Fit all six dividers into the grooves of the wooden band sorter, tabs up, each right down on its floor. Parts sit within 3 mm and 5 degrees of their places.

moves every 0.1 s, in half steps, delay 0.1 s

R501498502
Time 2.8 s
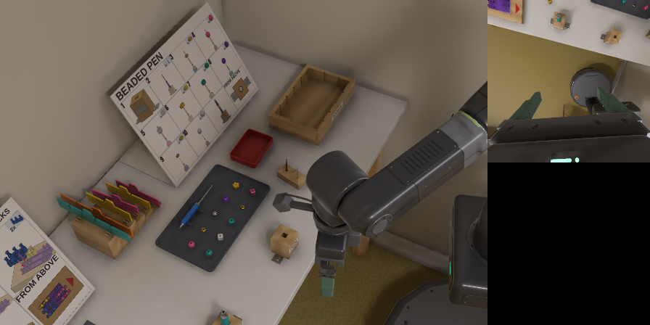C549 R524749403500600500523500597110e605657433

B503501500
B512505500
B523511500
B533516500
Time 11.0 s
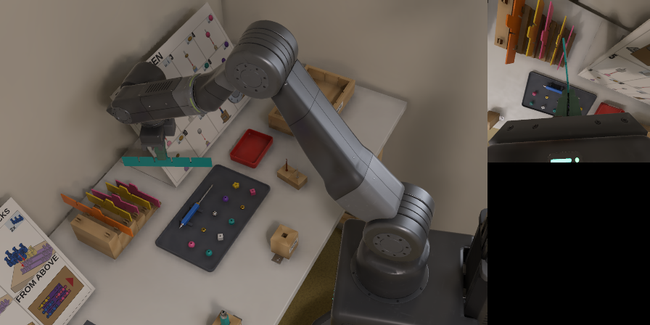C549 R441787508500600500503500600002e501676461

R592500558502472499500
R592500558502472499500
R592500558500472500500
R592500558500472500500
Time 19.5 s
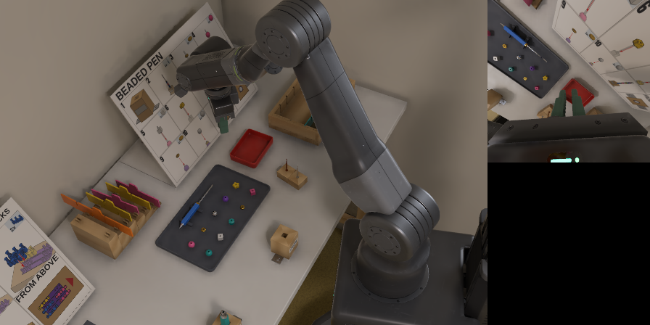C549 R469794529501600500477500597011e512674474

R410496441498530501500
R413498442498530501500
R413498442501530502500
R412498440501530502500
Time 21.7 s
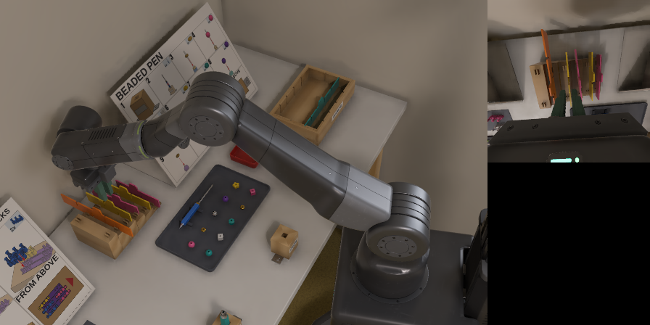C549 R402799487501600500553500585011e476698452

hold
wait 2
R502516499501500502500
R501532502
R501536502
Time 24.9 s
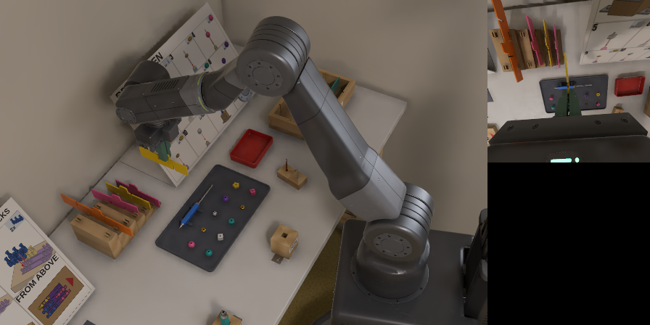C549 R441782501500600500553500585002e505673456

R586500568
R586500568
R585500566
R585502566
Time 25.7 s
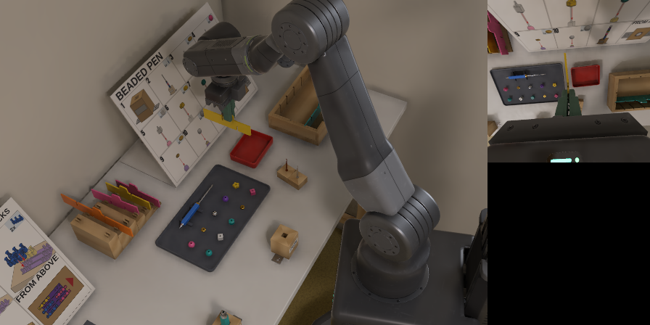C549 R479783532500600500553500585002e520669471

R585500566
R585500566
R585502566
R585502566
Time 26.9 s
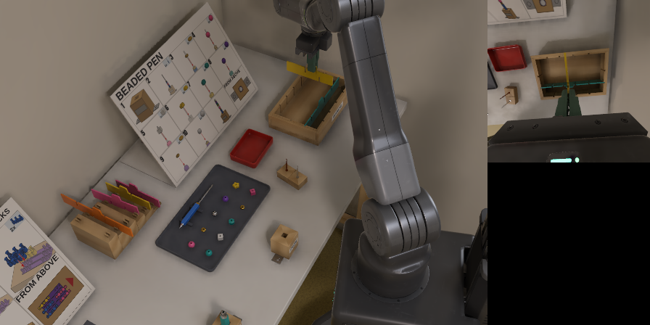C549 R533789576499600500553500585002e540679499

R509556504
R503534501
hold
R501498497
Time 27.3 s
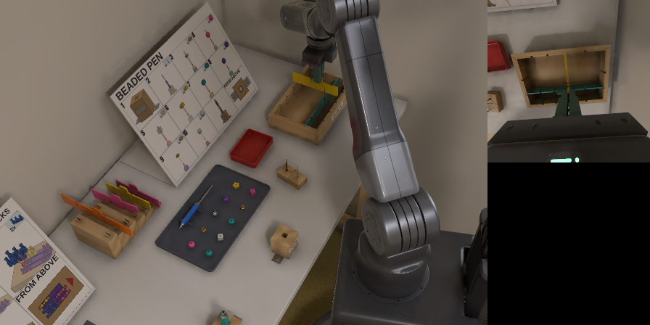C549 R536801579500600500553500585002e540685506

hold
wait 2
R499498498
R498498496
hold
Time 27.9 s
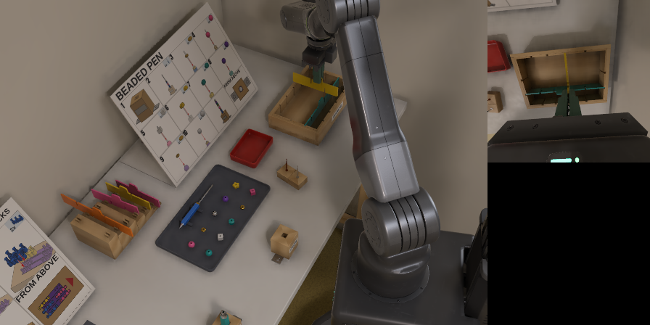C549 R536801579500600500553500585002e540685506

hold
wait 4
R499510498498498496500
R499522498494498492500
R499522498
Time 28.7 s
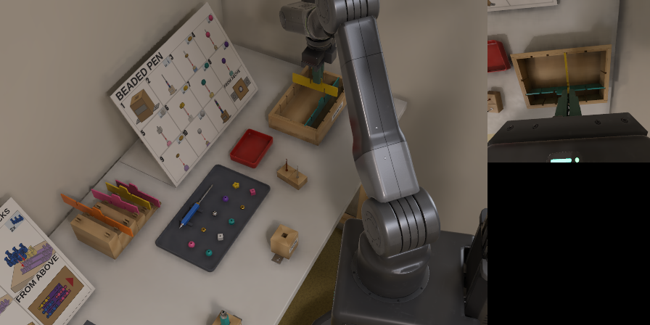C549 R535803579502600499552500585002e538687508

R501516497
R501508497
R501506497
R499506498
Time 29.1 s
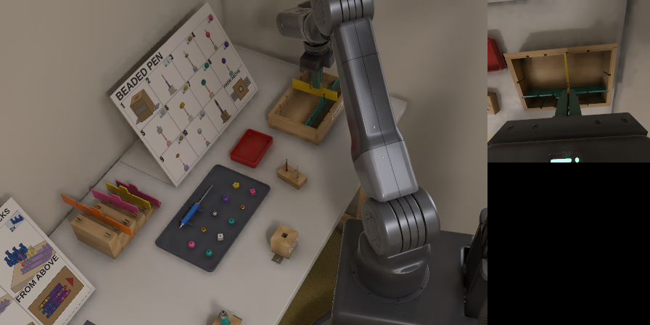C549 R535806579503600498552500585002e538689509

R497504499
R497504499
R499506498501500502500
R501510497502500504500
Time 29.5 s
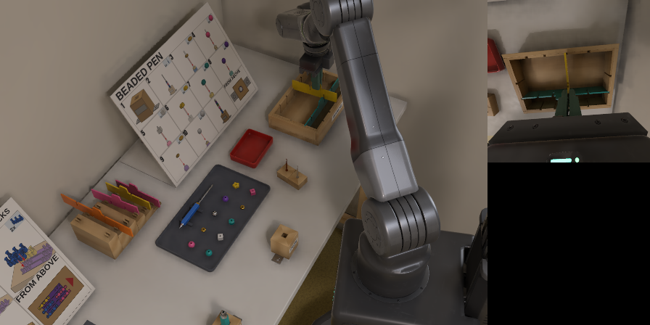C549 R535808579504600497552500585002e537690509

R501514497503500505500
R501516497503500505500
R501516497502500504500
R501518497
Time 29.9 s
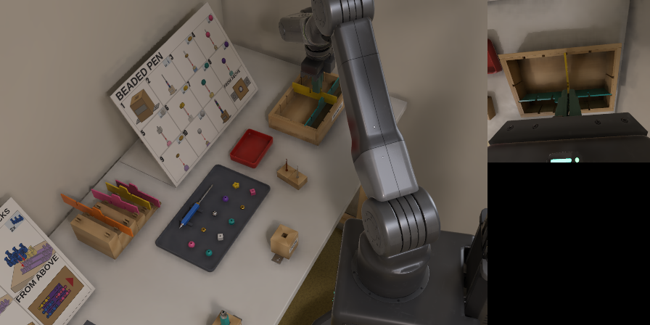C549 R535811579500600499552500585002e538690510

R501518497
R501516497
R501512497
R501506497
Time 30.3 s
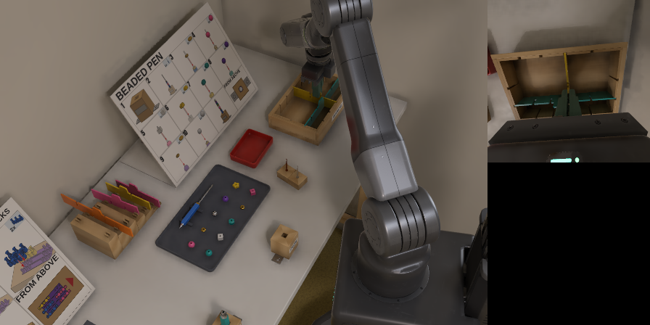C549 R535815579500600500552500585002e538692512

hold
hold
R499502498500500500514
R499502498500500500509
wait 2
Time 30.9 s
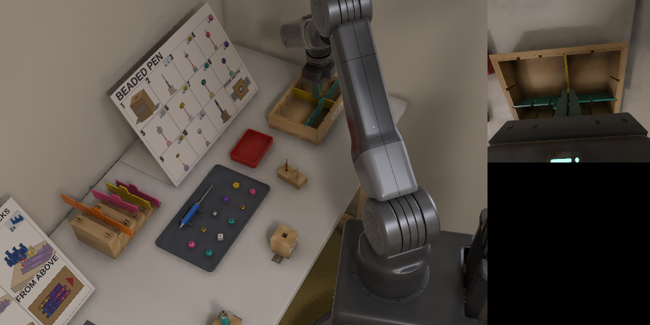C549 R535816579500600500553500585011e538692512

hold
R501498497
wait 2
R502474499
R501446497
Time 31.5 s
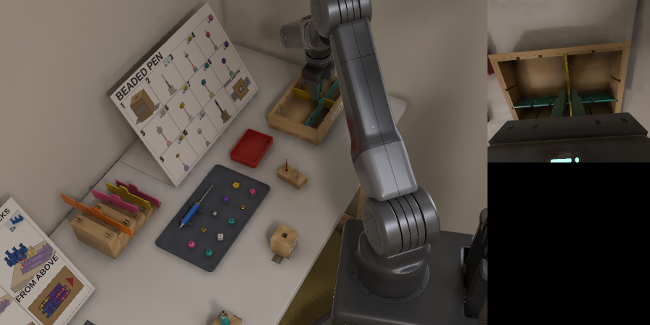C549 R535816579500600500553500585011e538692512

R494420492
R484410486
R459424470
R436448452
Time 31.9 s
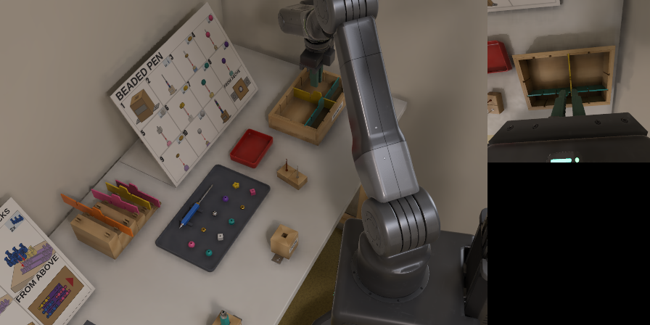C549 R534800577500600500553500585011e539684504

R425474443
R418492439
R415498438
R416498436
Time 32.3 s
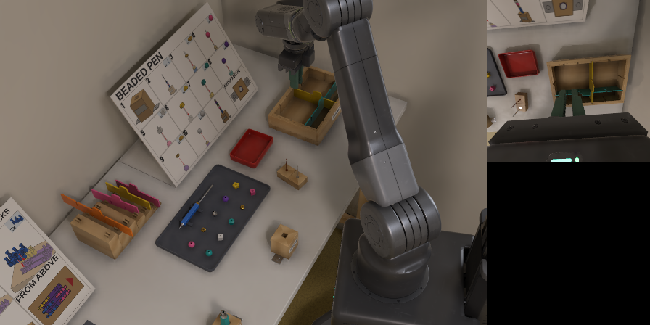C549 R515793564500600500553500585011e530677492

R416498436
R417500437
R417500437
R416498436
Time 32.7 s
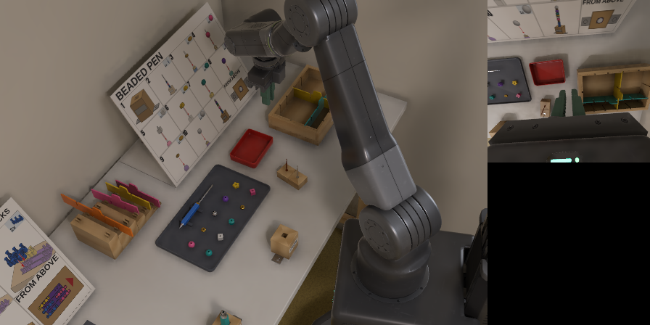C549 R498793552500600500553500585011e524675486

R416498436
R417498437
R417498437
R417498437
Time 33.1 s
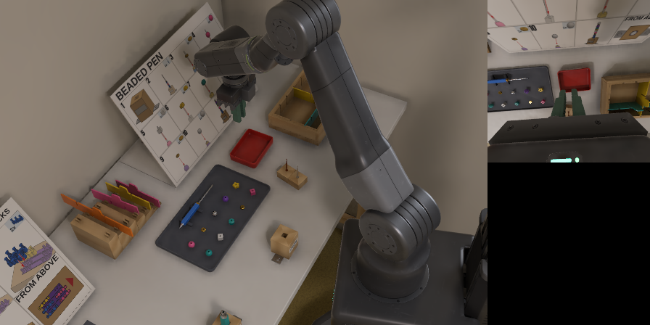C549 R480793538500600500553500585011e516674478

R417498437
R416498436
R418498435
R417498437
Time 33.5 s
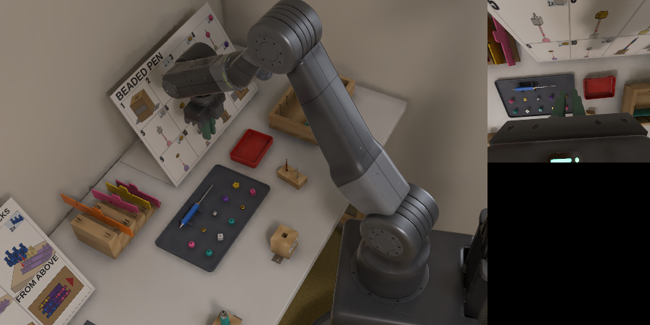C549 R460793524500600500553500585011e508676470

R417498437
R417498437
R417500437
R416500440
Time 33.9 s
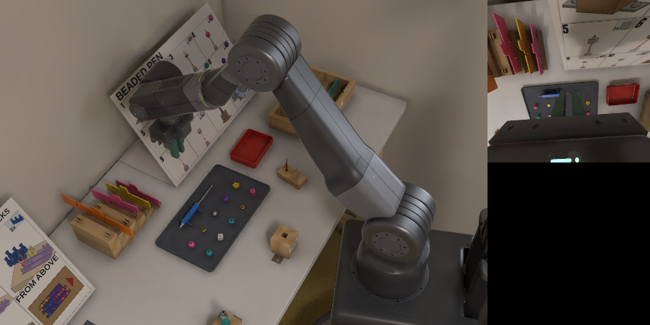C549 R439793509500600500553500585011e496680462

R413498446
R410498457
R408502485
R413506512
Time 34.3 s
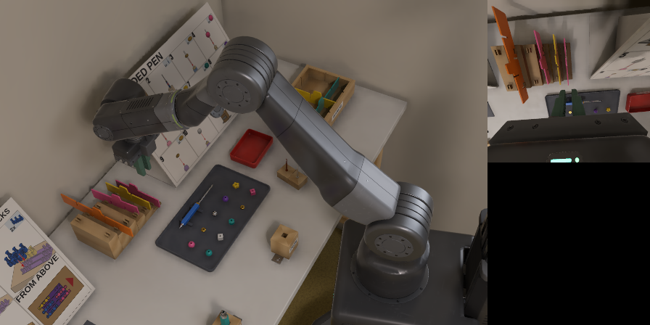C549 R422793499500600500552500585011e489685458

R438520519
R467532515
R489522508501498502500
R497506504
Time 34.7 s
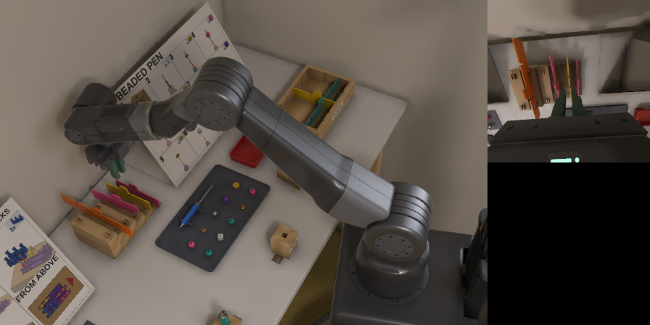C549 R407799502500600500552500585011e478698460

hold
hold
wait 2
R504498498
hold
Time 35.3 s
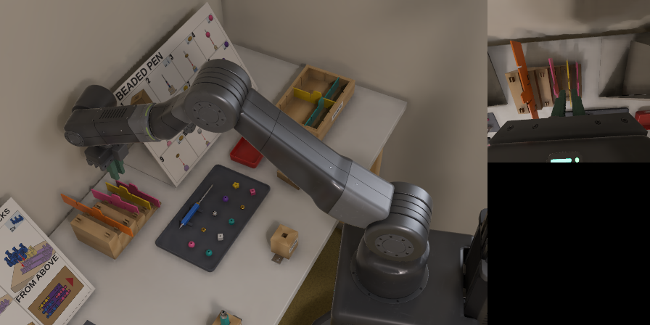C549 R407799502500600500552500586011e478698461

hold
hold
R502518499
R504536498
R504548498
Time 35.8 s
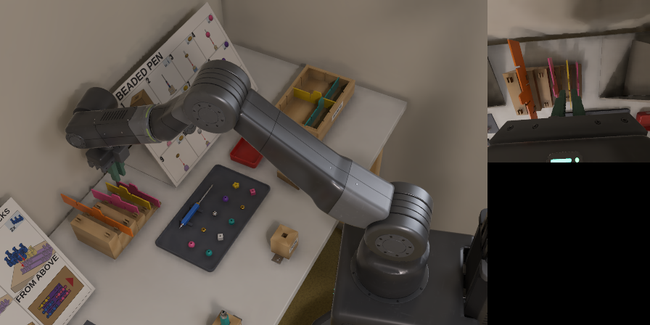C549 R407803502500600500552500586011e477700461

R502548499
R502542499
R502530499
R502520499
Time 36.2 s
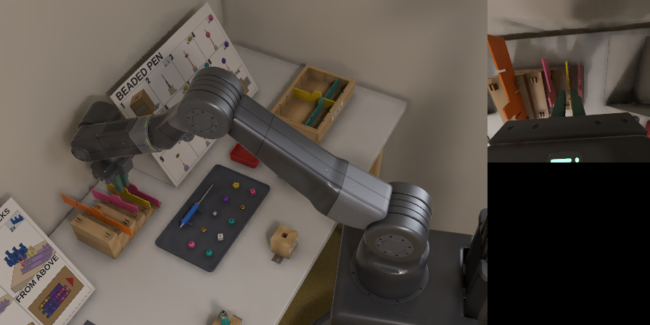C549 R407812502500600500552500586011e475703462

R502512499
R502504499
hold
R502498499500500500489
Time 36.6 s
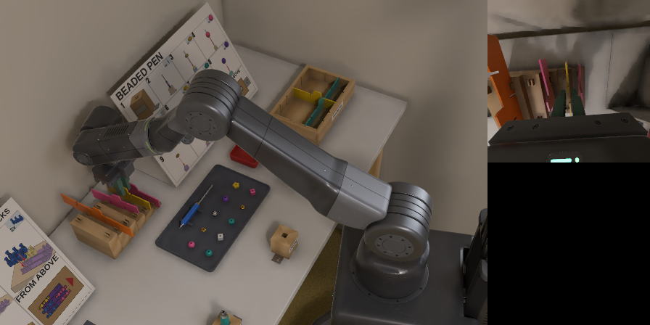C549 R407815502500600500552500586011e474705462

hold
hold
hold
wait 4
R502474499
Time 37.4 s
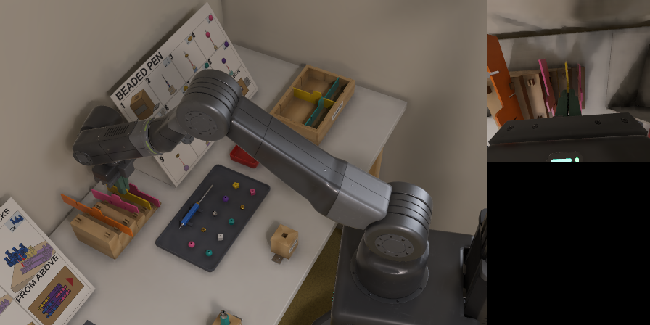C549 R407815502500600500552500586002e474705462

R502446499
R502418499
R503404496
R517404489
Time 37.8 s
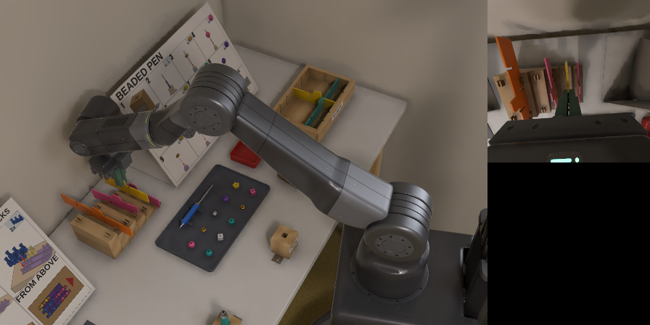C549 R407804502500600500552500586002e477700461

R534416480500502500500
R562446467500504500500
R588478461499510498500
R600496479499528498500
